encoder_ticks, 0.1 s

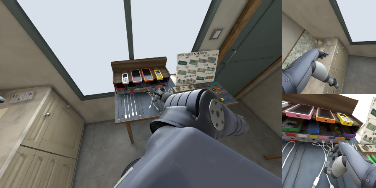R joints -47 37 24 115 7 -44 91, 319 -524 41, 39 13 -91, 40 -92 4, 8, tips 17 31 107, 18 64 108, 6 44 74, -10 40 66, -21 39 59. L joints 84 15 -50 88 46 -108 51, 607 60 454, 0 0 -100, -100 0 0, 96, tips 15 12 123, 21 -106 124, 4 -106 125, -13 -107 122, -28 -104 102. Torso joints 843. Base. Head -53 50. Camera 96 -61 690, 39 -51 -76, -79 -61 0
1509,2470,2324,3353,2122,1545,3086,8,17,31,107,18,64,108,6,44,74,-10,40,66,-21,39,59,3004,2222,1475,3051,2566,820,2623,96,15,12,123,21,-106,124,4,-106,125,-13,-107,122,-28,-104,102,843,0,0,2048,1450,2614

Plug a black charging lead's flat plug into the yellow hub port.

1373,2571,2351,3319,2216,1751,3026,9,18,30,107,18,64,108,6,44,74,-10,40,66,-21,39,59,3004,2222,1474,3050,2565,822,2622,96,15,12,123,21,-106,124,4,-106,125,-13,-107,122,-28,-104,102,843,0,0,2048,1450,2614
